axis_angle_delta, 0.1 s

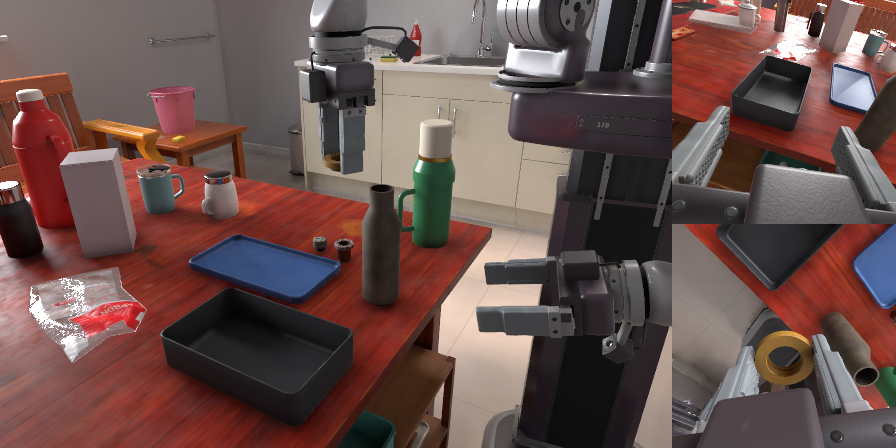R 304 -412 1065, -1 0 -100, -67 -74 0, 50. L 355 -201 928, 3 -98 -21, -100 -3 0, 94. Base. Camera 883 -176 1252, -84 -36 -41, -38 92 -3

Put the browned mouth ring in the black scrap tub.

right position: 0.0 0.0 0.0; rotation: -0.71 -0.69 0.15 0.1; gripper: 4.6
left position: -0.1 0.0 0.0; rotation: 0.76 0.64 0.06 0.1
base: 1.7 0.0 -1.4
